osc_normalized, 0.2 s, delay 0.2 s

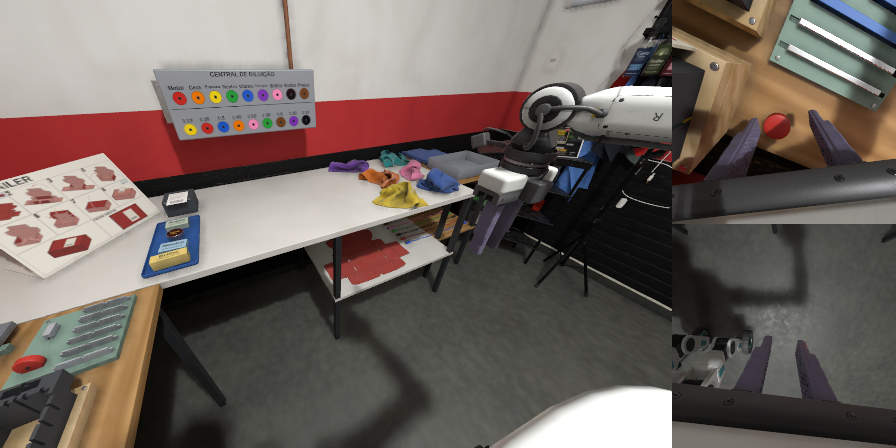R 343 -479 242, 0 0 -100, -7 -100 0, 35. L 225 753 69, 0 -1 -100, -83 -55 0, 71. Base. Head -26 34. Camera 150 -38 544, 74 -36 -56, -43 -90 0

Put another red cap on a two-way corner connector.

[0.000, 0.000, 0.000, 0.000, 0.000, 0.000, 0.46, -0.010, 0.034, -0.031, 0.003, 0.004, -0.008, -0.11, 0.000, 0.000, 0.000, 0.000, 0.000]
